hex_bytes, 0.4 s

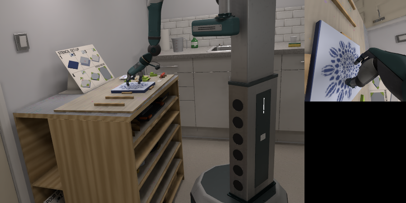R -141 334 1567, -20 88 44, -91 0 -41, 35, tips 14 12 124, 15 81 125, 7 43 72. Base. Camera 1227, -3 28 96, 100 9 0

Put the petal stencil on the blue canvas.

8088048097B4792801A3B800800800800800800800800800800800800
